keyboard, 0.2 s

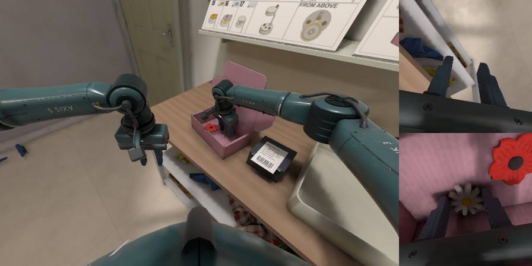R 119 444 491, 18 98 11, -54 0 84, 46. L -136 346 256, -2 100 0, -100 -2 0, 35. Base. Head 0 43. Camera 467, 0 68 73, 100 0 0

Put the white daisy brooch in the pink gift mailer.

R> z16
